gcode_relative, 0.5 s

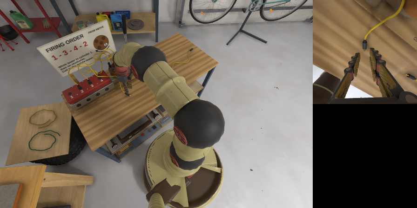R 620 -54 99, 1 2 -100, 61 -79 -2, 26. Base. Camera 31 151 956, 37 -30 -88, -62 -79 0

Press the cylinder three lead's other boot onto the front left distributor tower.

G91 G1 X2.9 Y9.1 Z-6.5 A-1.2 B0.5 C-1.5 S26.2
